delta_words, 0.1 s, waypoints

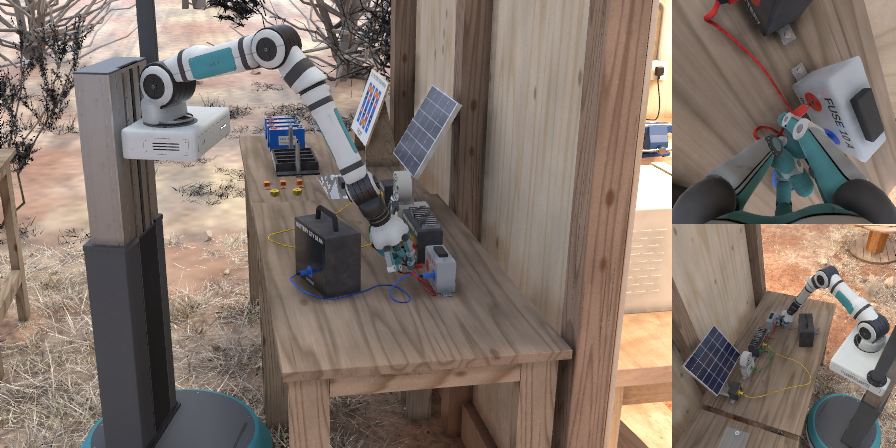R 176 846 2082, 46 87 19, 27 7 -96, 30, tips 0 32 90, 5 -6 149, 3 10 150, -16 22 108, 18 6 106. Base. Camera 897, 0 33 94, 100 1 0

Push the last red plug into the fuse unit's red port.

R right 6 up 1 away 1 tipaway 0 close 14t500496510i500502499m500497499r500500500l505502485 B500501500
